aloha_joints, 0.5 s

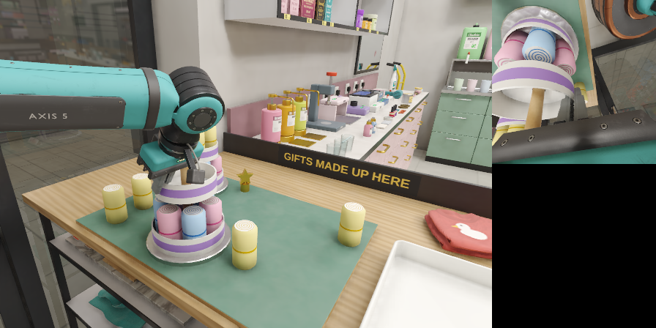R joints 2 -7 102 31 94 -107, 560 99 176, -14 52 -84, -97 -26 0, 3. Camera 384 -461 446, 53 76 -36, 82 -57 1
[0.031, -0.114, 1.784, 0.540, 1.639, -1.876, 0.03]

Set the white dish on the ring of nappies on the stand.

[0.031, -0.113, 1.832, 0.538, 1.594, -1.902, 0.00]
